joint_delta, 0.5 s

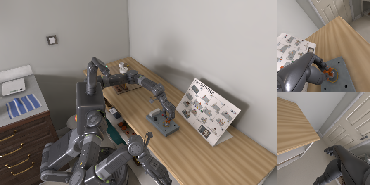R joints 119 111 -72 114 -109 97 -140, 300 -604 182, 0 0 -100, 70 -71 0, 96, tips 15 -12 123, 21 106 124, 4 106 125, -13 107 122, -28 104 102. L joints 103 2 -82 74 78 -63 20, 548 -165 94, 0 0 -100, -57 82 0, 5, tips 15 -35 124, 24 -54 125, 6 -57 125, -10 -43 56, -22 -42 51. Torso joints 164. Base. Camera 90 -1040 1033, 22 78 -59, 96 -28 -1

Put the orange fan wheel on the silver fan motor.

Rt500500500 L500505501508499499504495t501491498i499505498m500505498r500500500l501500500 B500500500
